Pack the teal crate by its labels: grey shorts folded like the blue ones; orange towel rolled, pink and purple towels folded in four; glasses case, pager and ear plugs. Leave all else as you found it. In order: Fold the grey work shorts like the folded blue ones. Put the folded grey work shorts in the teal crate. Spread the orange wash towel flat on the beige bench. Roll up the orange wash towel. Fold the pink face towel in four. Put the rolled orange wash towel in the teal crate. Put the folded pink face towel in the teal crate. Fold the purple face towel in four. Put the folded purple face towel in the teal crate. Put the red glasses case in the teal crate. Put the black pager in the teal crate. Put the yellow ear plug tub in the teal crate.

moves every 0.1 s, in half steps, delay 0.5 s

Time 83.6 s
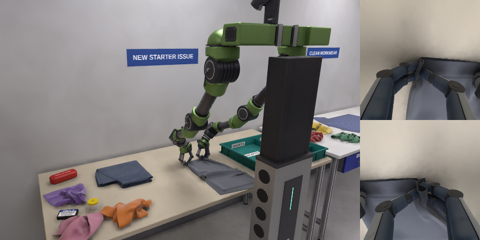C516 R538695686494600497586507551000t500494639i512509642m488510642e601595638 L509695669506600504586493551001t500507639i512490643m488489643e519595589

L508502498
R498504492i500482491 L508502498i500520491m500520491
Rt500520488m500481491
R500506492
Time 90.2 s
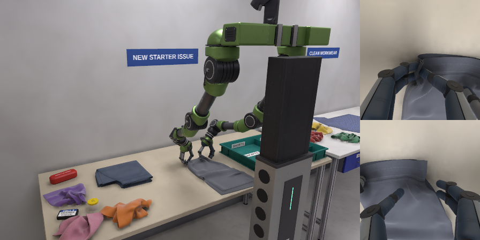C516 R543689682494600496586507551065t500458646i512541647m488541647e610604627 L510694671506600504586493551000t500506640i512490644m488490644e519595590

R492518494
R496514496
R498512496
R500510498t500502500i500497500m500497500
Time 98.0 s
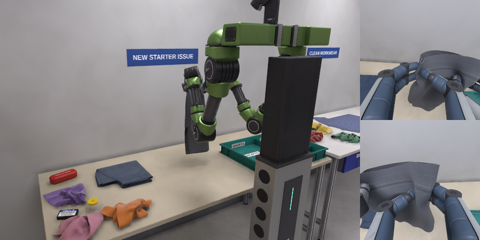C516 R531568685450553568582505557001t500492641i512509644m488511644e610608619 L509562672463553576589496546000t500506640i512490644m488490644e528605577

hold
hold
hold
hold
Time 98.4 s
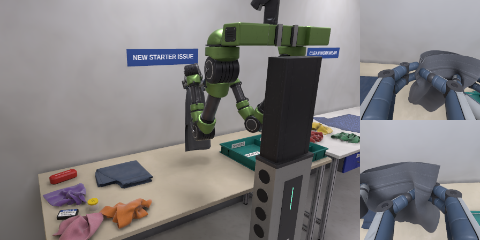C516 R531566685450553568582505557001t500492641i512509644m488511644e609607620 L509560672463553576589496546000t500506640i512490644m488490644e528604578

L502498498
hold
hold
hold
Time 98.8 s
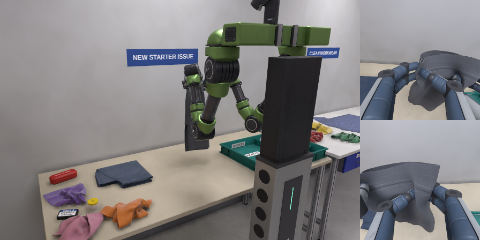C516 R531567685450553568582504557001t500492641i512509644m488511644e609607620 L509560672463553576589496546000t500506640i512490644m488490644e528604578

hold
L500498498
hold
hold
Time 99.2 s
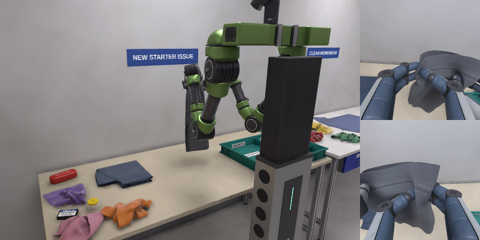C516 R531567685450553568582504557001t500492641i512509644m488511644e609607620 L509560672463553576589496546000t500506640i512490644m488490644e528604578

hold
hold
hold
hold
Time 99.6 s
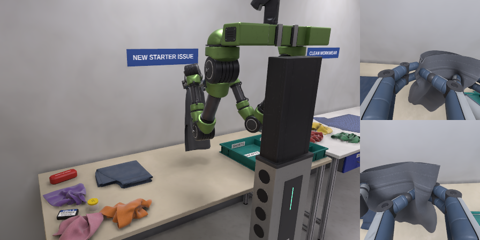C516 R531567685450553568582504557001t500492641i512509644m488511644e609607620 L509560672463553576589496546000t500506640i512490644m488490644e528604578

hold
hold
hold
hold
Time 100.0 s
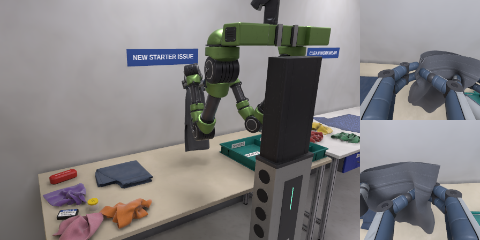C516 R531567685450553568582504557001t500492641i512509644m488511644e609607620 L509560672463553576589496546000t500506640i512490644m488490644e528604578

hold
hold
hold
hold
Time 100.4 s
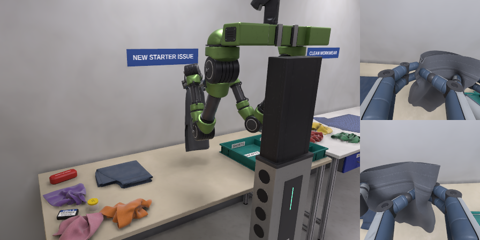C516 R531567685450553568582504557001t500492641i512509644m488511644e609607620 L509560672463553576589496546000t500506640i512490644m488490644e528604578

hold
hold
hold
hold
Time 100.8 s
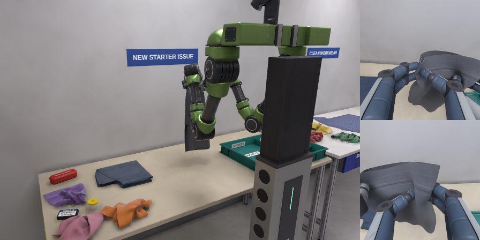C516 R531567685450553568582504557001t500492641i512509644m488511644e609607620 L509560672463553576589496546000t500506640i512490644m488490644e528604578

hold
hold
hold
hold
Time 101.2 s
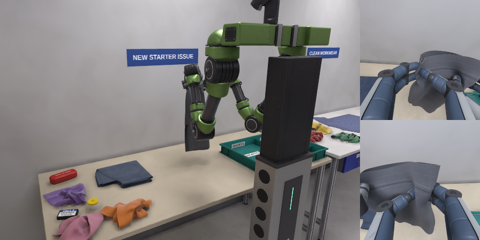C516 R531567685450553568582504557001t500492641i512509644m488511644e609607620 L509560672463553576589496546000t500506640i512490644m488490644e528604578

hold
hold
hold
hold
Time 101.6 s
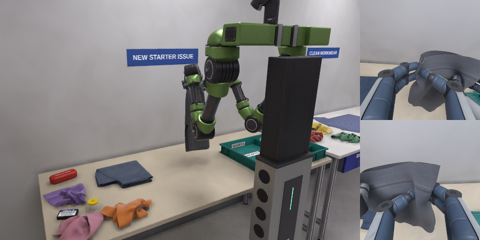C516 R531567685450553568582504557001t500492641i512509644m488511644e609607620 L509560672463553576589496546000t500506640i512490644m488490644e528604578

hold
hold
hold
hold
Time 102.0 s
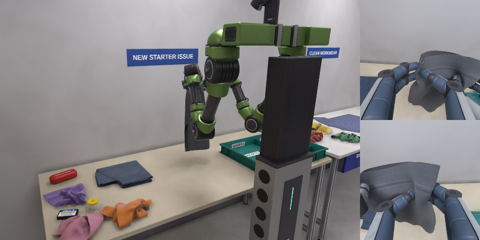C516 R531567685450553568582504557001t500492641i512509644m488511644e609607620 L509560672463553576589496546000t500506640i512490644m488490644e528604578

hold
hold
hold
hold
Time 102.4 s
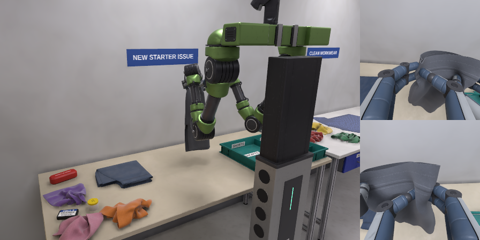C516 R531567685450553568582504557001t500492641i512509644m488511644e609607620 L509560672463553576589496546000t500506640i512490644m488490644e528604578

hold
hold
hold
hold
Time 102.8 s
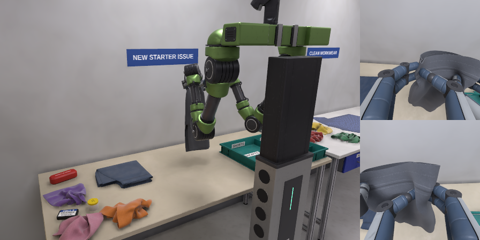C516 R531567685450553568582504557001t500492641i512509644m488511644e609607620 L509560672463553576589496546000t500506640i512490644m488490644e528604578

hold
hold
hold
hold
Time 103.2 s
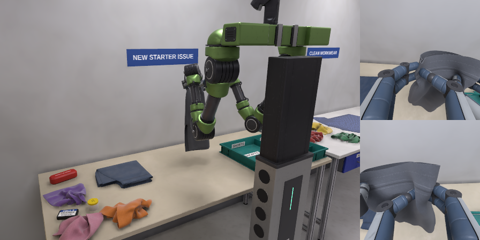C516 R531567685450553568582504557001t500492641i512509644m488511644e609607620 L509560672463553576589496546000t500506640i512490644m488490644e528604578

hold
B500498500
B499491500
B499482500
B498472500
L516498505 B498464500
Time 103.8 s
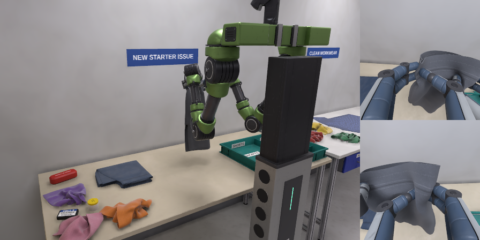C516 R531567685450553568582504557001t500492641i512509644m488511644e609607620 L509560672463553576589496546000t500506640i512490644m488490644e528604578

B498457500
B497450500
B496445500
B496441500
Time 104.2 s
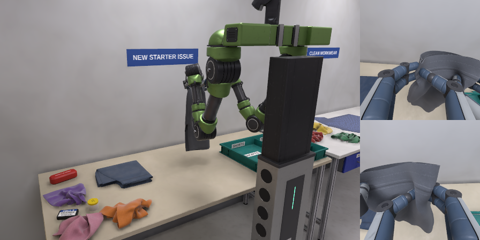C516 R536566688450553569582504557001t500492641i512509644m488511644e616607623 L514560674463553577589496546000t500506640i512490644m488490644e534604581

B497438500
B497436501
B496436500
B496437500
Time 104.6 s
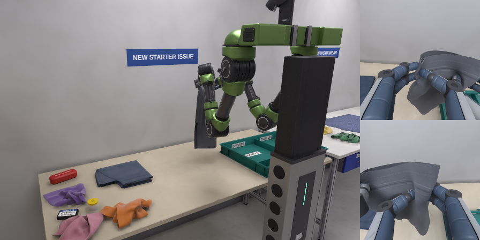C516 R556567699450553569582504557001t500492641i512509644m488511644e635607633 L534560685463553576589496546000t500506640i512490644m488490644e554604591

B496440500
B496443500
B497448500
B498454500
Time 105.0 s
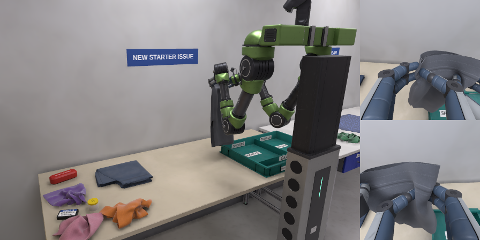C516 R581567711450553568582504557001t500492641i512509644m488511644e660607646 L559560698463553576589496546000t500506640i512490644m488490644e578604604

R496498496500500500500 B498461500
B498469500
B498477500
B499486500
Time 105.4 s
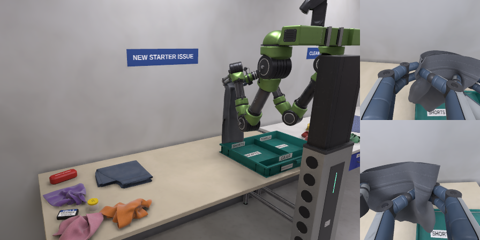C516 R605566723449553568582505557001t500492641i512509644m488511644e682607657 L583560710463553576589496546000t500506640i512490644m488490644e601604615

hold
hold
R494498494
hold
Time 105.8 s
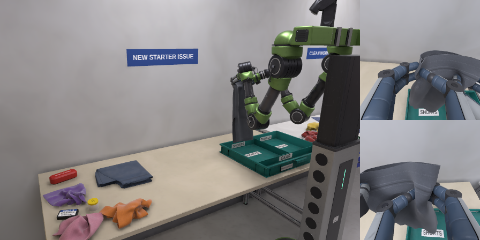C516 R618567730449553568582505557001t500492641i512509644m488511644e695607664 L595560717463553576589497546000t500506640i512490644m488490644e614604622

hold
hold
hold
hold
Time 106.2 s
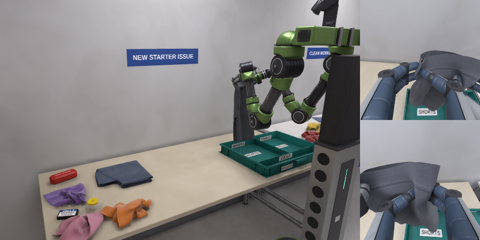C516 R618566730449553568582505557001t500492641i512509644m488511644e696607665 L596560716463553576589496546000t500506640i512490644m488490644e615604622

hold
hold
hold
hold
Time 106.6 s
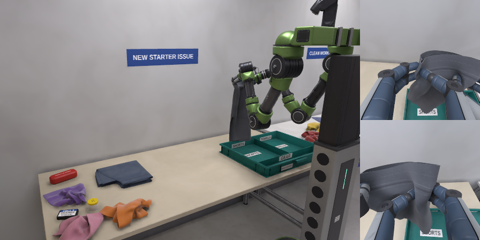C516 R618566730449553568582505557001t500492641i512509644m488511644e696607665 L596560717463553576589496546000t500506640i512490644m488490644e615604622

hold
hold
hold
hold
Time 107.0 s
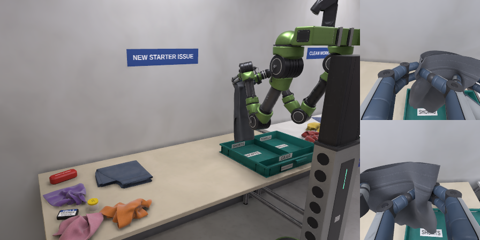C516 R618567730450553568582504557001t500492641i512509644m488511644e696607665 L596560716463553576589496546000t500506640i512490644m488490644e615604622

hold
hold
hold
hold
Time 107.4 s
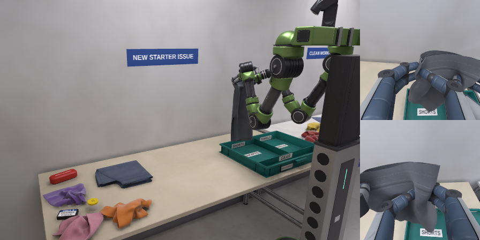C516 R618566730449553568582505557001t500492641i512509644m488511644e696607665 L596560717463553576589496546000t500506640i512490644m488490644e615604622

hold
hold
hold
hold
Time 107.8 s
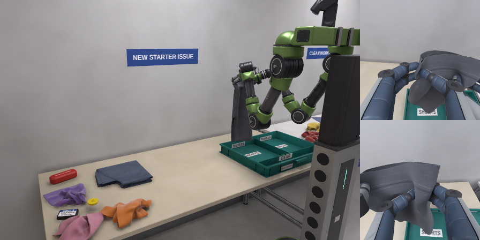C516 R618566730449553568582505557001t500492641i512509644m488511644e696607665 L596560716463553576589496546000t500506640i512490644m488490644e615604622

hold
hold
hold
hold
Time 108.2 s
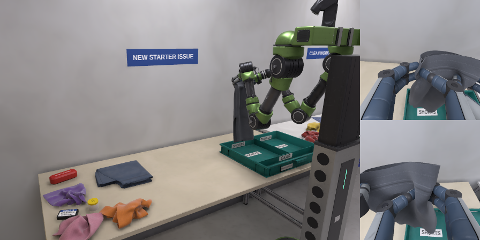C516 R618566730449553568582505557001t500492641i512509644m488511644e696607665 L596560717463553576589496546000t500506640i512490644m488490644e615604622

hold
hold
hold
hold
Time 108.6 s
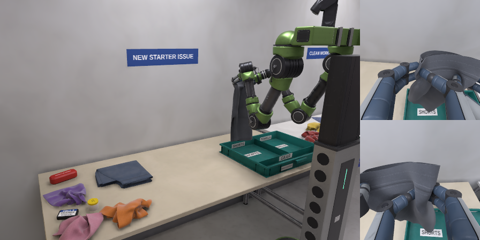C516 R618566730449553568582505557001t500492641i512509644m488511644e696607665 L596560717463553576589496546000t500506640i512490644m488490644e615604622

hold
hold
hold
hold
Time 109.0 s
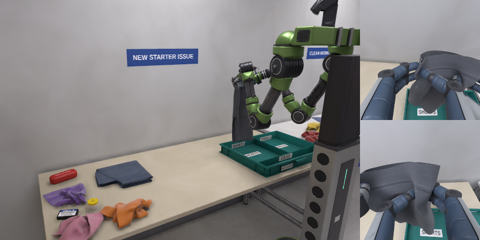C516 R618566730449553568582505557001t500492641i512509644m488511644e696607665 L596560717463553576589496546000t500506640i512490644m488490644e615604622

hold
hold
hold
hold
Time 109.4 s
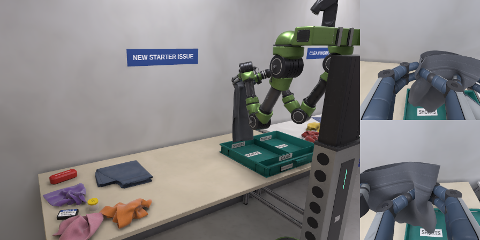C516 R618566730449553568582505557001t500492641i512509644m488511644e696607665 L596560717463553576589496546000t500506640i512490644m488490644e615604622

hold
hold
hold
hold
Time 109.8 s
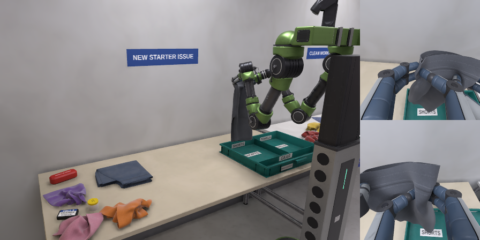C516 R618566730449553568582505557001t500492641i512509644m488511644e696607665 L596560717463553576589496546000t500506640i512490644m488490644e615604622

hold
hold
hold
hold
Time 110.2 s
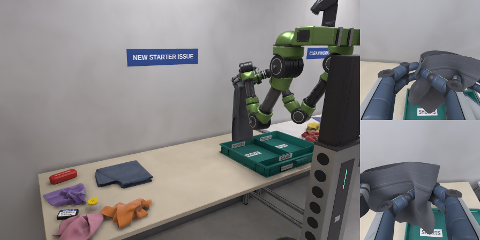C516 R618566730449553568582505557001t500492641i512509644m488511644e696607665 L596560717463553576589496546000t500506640i512490644m488490644e615604622

hold
hold
hold
R502524502494500498500 L502524502494500498500
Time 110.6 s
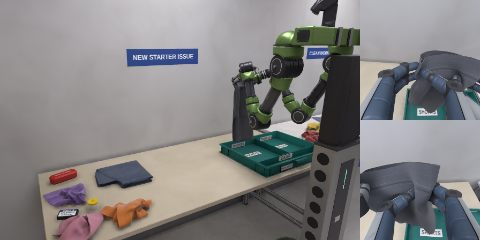C516 R618566730449553568582505557001t500492641i512509644m488511644e696607665 L596560717463553576589496546000t500506640i512490644m488490644e615604622

R502548506488500494500 L500548506488500494500
R502568510484500491500 L500568510484500491500
R502576512482498489500 L500576512484500489500
R500578512482498489500 L500578512482500489500
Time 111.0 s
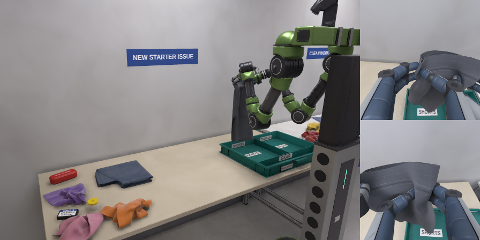C516 R618566730449553568582505557001t500492641i512509644m488511644e696607665 L596560717463553576589496546000t500506640i512490644m488490644e615604622

R502576508482498489500 L502576508482500489500
R506560496484500491500 L506560496484500491500
R513544482486500492500 L513546482488500492500
R519532473488500494500 L519532473490500494500
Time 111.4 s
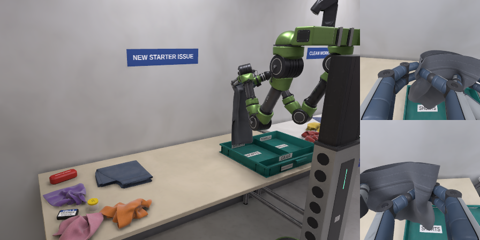C516 R618574731451558565582505557001t500492641i512509644m488511644e698608664 L596568718465559573589496546000t500506640i512490644m488490644e615605621

R521526469490500494500 L521526469490500494500
R521524467490500494500 L521526467488500494500
R519526467490500494500 L519526467488500494500
R521530465488500494500 L521528465488500494500
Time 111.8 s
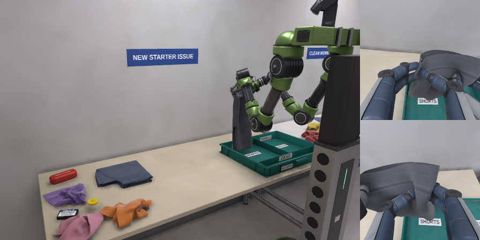C516 R618587732455568558582506557001t500492641i512509644m488511644e700609662 L596581719468568566588496547000t500506640i512490644m488490644e616607617

R523532463488500494500 L523532463490500494500m500520490
R525534459488500494500 L525534459490500494500
R525534457490500494500 L525534457490500494500
R525536457490500494500 L527536457488500494500
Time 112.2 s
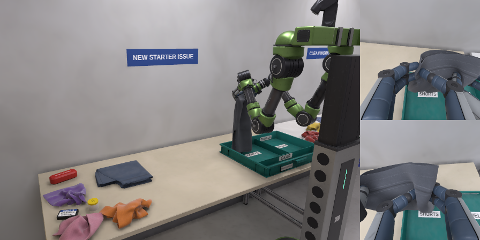C516 R621591728457572555582507556001t500492641i512509644m488511644e702610660 L599585714470572563588495547000t500506640i512490644m488490644e618608615

R525536457490500494500 L527536457488500494500
R527536457488500492500 L525536457488500494500
R525536457488500492500 L525538457490500494500
R525536457488500494500 L525538459490500494500
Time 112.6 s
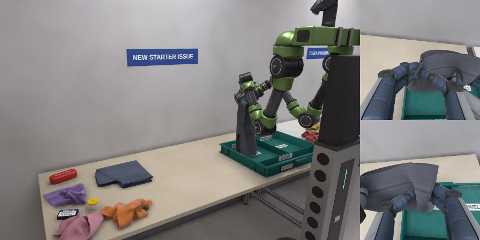C516 R625597722459576550583507556001t500492641i512509644m488511644e705612656 L602590708473576559588495547000t500506640i512490644m488490644e619610610

R525536457488500494500 L525538457490500492500
R527536457490500494500 L525536457488500494500
R527536457490500494500 L525536457488500494500
R527536459490500494500 L525536457488500494500
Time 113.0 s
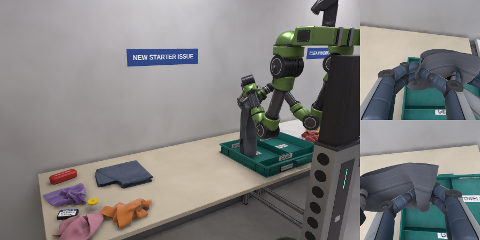C516 R629604714463581545583507555001t500492641i512509644m488511644e711614650 L607597701476581553588495548000t500506640i512490644m488490644e622613603

R525536457488500494500 L527536459490500494500
R525538457488500494500 L527538457488500492500
R527538455488500492500 L527538455488500492500
R528538453488500492500 L527538455488500492500
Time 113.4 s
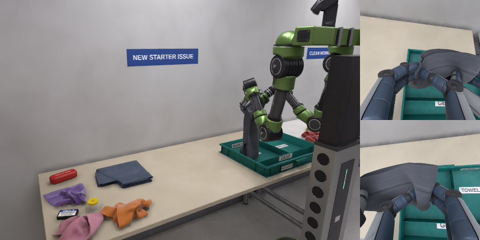C516 R633610707466585540583508555001t500492641i512509644m488511644e716615645 L611604694479585548588494548000t500506640i512490644m488490644e624614596

R530538453486500492500 L528538453488500494500
R530540453486500492500 L527538455488500494500
R530538453486500494500 L528540453486500494500
R528538453488500494500 L527540455486500492500
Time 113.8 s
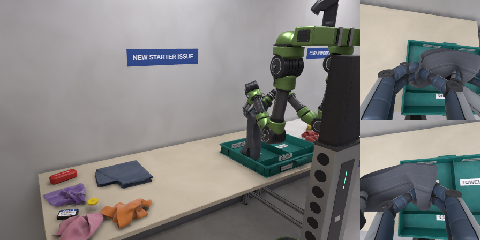C516 R638616701469589535584508554001t500492641i512509644m488511644e720615639 L615610687483589543587494548000t500506640i512490644m488490644e626615589

R528538453488500494500 L527540455486500492500
R527540455488500492500 L527538455488500492500
R527540455486500492500 L528538453488500492500
R530540453486500492500 L528538453488500492500
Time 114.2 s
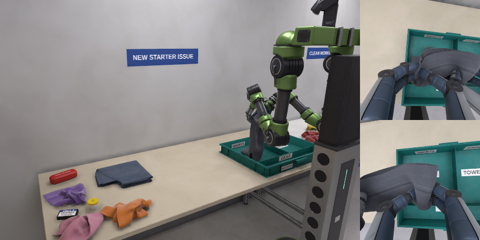C516 R642623693473592528584508554001t500492641i512509644m488511644e726616634 L620616680486592537587494549000t500506640i512490644m488490644e628616582

R527536455488500494500 L525538457488500492500
R521526467492500496500 L519526469490500496500
L511514480494500498500
hold
